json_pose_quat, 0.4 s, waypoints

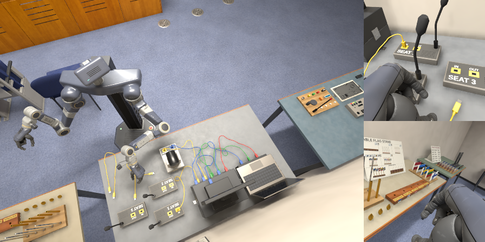R 412 -471 314, 47 -2 -88, 61 -72 34, 18, tips 15 24 124, 15 70 126, 6 44 74, -10 40 66, -21 39 59. L 629 214 161, 41 -30 -86, -57 -82 2, 15, tips 15 -26 124, 15 -68 125, 6 -44 74, -10 -40 66, -21 -39 60. Base. Camera 808 527 1477, -43 1 -90, 3 100 0
{"right": {"position": [0.412, -0.471, 0.314], "rotation": [0.099, 0.901, 0.361, 0.219], "gripper": 0.018, "thumb": [0.015, 0.024, 0.124], "index": [0.015, 0.070, 0.126], "middle": [0.006, 0.044, 0.074], "ring": [-0.010, 0.040, 0.066], "little": [-0.021, 0.039, 0.059]}, "left": {"position": [0.629, 0.214, 0.161], "rotation": [0.088, 0.922, -0.284, 0.248], "gripper": 0.015, "thumb": [0.015, -0.026, 0.124], "index": [0.015, -0.068, 0.125], "middle": [0.006, -0.044, 0.074], "ring": [-0.010, -0.040, 0.066], "little": [-0.021, -0.039, 0.060]}, "base": [0.000, 0.000, 0.000]}

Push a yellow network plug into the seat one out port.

{"right": {"ring": [-0.010, 0.041, 0.066]}, "left": {"position": [0.662, 0.187, 0.098], "rotation": [0.028, 0.946, -0.073, 0.316], "little": [-0.021, -0.039, 0.059]}}
